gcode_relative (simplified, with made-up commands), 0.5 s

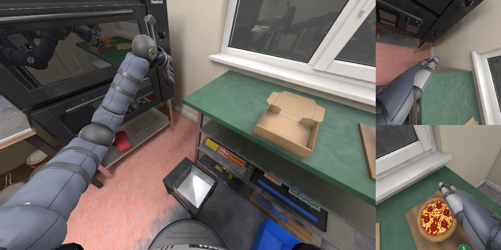R 373 -848 129, 68 19 -71, 2 -97 -24, 30, tips 55 104 75, 27 143 97, 4 153 102, -18 145 97, -39 121 88. L 711 12 224, 40 -87 -30, -64 -50 58, 29, tips 56 -104 74, 27 -144 96, 4 -153 102, -18 -145 98, -39 -120 89. Base. Head 0 46. Camera 131 -1 443, 70 0 -72, 0 -100 0

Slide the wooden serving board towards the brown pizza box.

T1 G91 G1 X7.2 Y-45.4 Z-51.3 A-0.5 B0.8 C-0.9 S29.3
T2 G91 G1 X22.6 Y-34.7 Z-19.5 A-2.2 B3.9 C-4.3 S29.4
